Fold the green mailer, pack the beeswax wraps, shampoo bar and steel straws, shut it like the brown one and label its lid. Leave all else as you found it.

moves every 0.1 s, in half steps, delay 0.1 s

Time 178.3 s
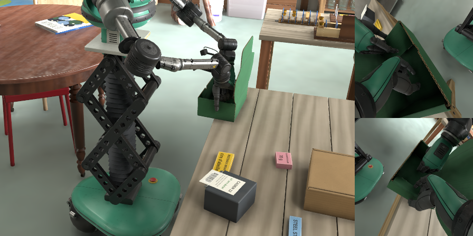C528 R545710672496599485532515594018t515532625i515586625m506543572r490540566l479539560e475639609 L555718707521596520526475593015t515474625i515432625m507456574r490460566l478461559e517655793

hold
Rt500502499i500496500
Rt502519492i502478498m500501500r500500498l500501498
Rt504534483i503461492m500500497r500500497l500500497
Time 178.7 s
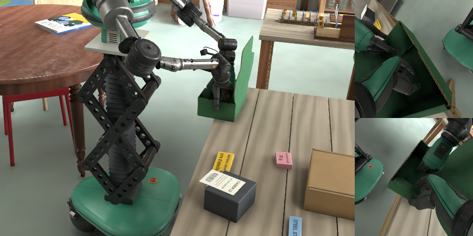C528 R545710672496599485532515594015t515534624i515585625m506543572r490540566l479539560e475639609 L555718707521596520526475593015t515474625i515433626m507456574r490460566l478461559e517655793

Rt506541476i505459487m500500497l501500497
Rt506541474i503475491m500500497r500500497l501500497
Rt506547472i501472488m500500497r500500497
Ri498471487m500500497l500500498
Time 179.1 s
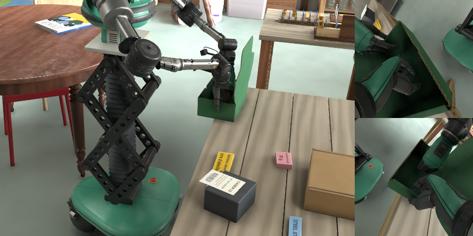C528 R545711671495599485532516594003t516538623i519567624m506546568r491540562l479539556e475639609 L555718707521596520526475593014t515474625i515433625m507456574r490460566l478461559e517655793

Rt507545473i502471488m500500497r499500497l500500498 L500510504
Rt506541475i500468487m500500497l500501498
hold
Rt505542473i499468486m500500498r500501498l500501498
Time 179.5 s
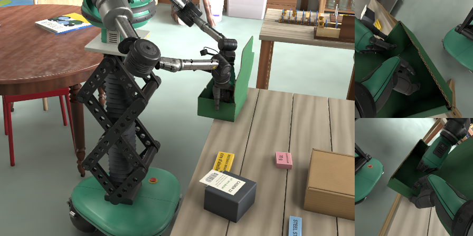C528 R545710671496599486532515593002t517541624i520569624m506546564r490540559l479540553e475638608 L555718707521596520526474593014t515474625i515434625m507456574r490460566l478461559e517655793

R497506501500498500500 Li500491501
R500500500503500499500
R501494498504500500500t509542472i504468487r500501499l500501499
R501488498507500498500
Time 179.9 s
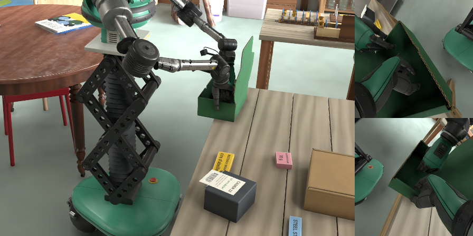C528 R544710670496599487532513594000t514543623i516567624m506546563r490541557l478541552e474638608 L556718707521596521526474593014t515474625i515434625m507456574r490460566l478461559e517655793

R500482500508500496500i504473488m500499500r500502499
R501480498508500496500t509540473i504478491
R501484496507500498500 Li499490502
Ri503477490
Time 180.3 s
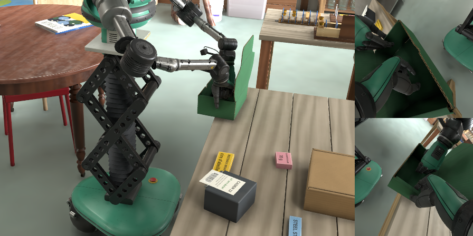C528 R544708671498600492532509594000t516545623i516563623m506547562r490543556l478541551e472638606 L555718707521596520526475593014t515474625i516434625m507456574r490460566l478461559e517655793

Ri504476489 Li498489502
R502500501i504475488
R500508500499500502500t508538474 Li498488502
R500512500
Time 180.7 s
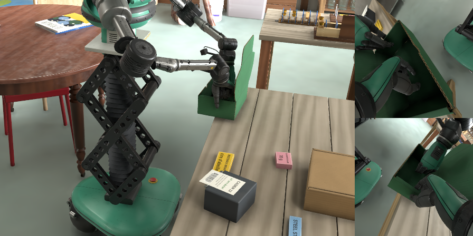C528 R544708670498600492531508595000t516545623i515563623m506547562r490543556l478541551e472638606 L555718707521596520526475593014t515474625i515434625m507456574r490460566l478461559e517655793

R502510501 Li499488502
hold
R501500503500502500500
hold
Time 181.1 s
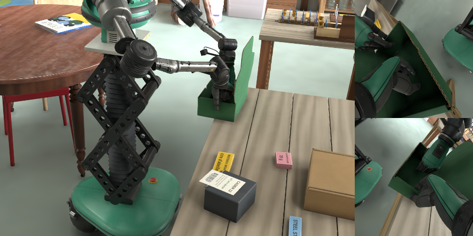C528 R544710670497600491531509595000t516545623i515563623m506546561r490543556l478541551e472639607 L555718707521596521526474593014t515474625i515433626m507456574r490460566l478461559e517655793

hold
Rt508537475i504477490 Li499488501
R501508503497500501500t504519491i502488496m500500501
R502512505495500502500t500499500i501500500
R502516505492500504500i500501500m500500501e517498506
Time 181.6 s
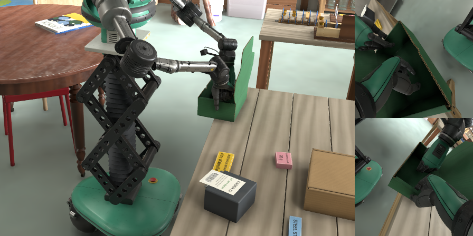C528 R544710670497600490532510594000t516545623i516563623m506546561r490543556l478541551e472639607 L555718707521596521526474593015t515474625i515433625m507456574r490460566l478461559e517655793

R500518504492500505500t500504499i500500501m500497513r500498510l501498509
R499516502492500504500t502523490i502485496m500497511r500498508l501498507
Rt504538479i505469486m500499507r500499503l500500502
Rt506542474i506467482m500501502r500500497l500500498
